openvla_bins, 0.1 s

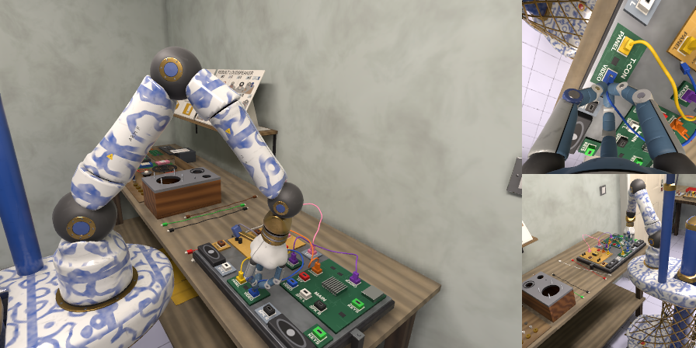R -5 267 730, -22 85 48, 81 -12 57, 1, tips 0 -11 148, 6 3 146, -6 3 146. Base. Camera 588, 2 -94 -33

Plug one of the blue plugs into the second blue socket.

128 129 128 127 127 129 0 128 128 128 127 128 127 128 128 128 128 128 128
